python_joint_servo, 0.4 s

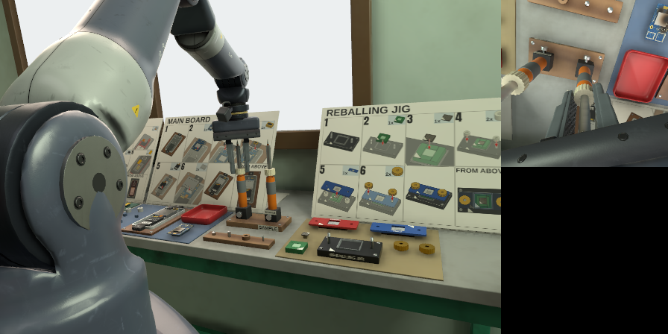R joints -38 56 51 0 73 165, 534 365 143, 0 0 -100, -79 61 0, 24. Torso joints 489. Base. Camera 33 -290 313, 62 76 -20, 76 -64 -8
arm.servo_j([-0.656, 0.972, 0.893, 0.000, 1.278, 2.879])
arm.gripper.move(0.024)
torso.move(0.489)
base.move(0.000, 0.000, 0.000)

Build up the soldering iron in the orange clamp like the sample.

arm.servo_j([-0.655, 0.972, 0.892, 0.000, 1.279, 2.888])
arm.gripper.move(0.040)
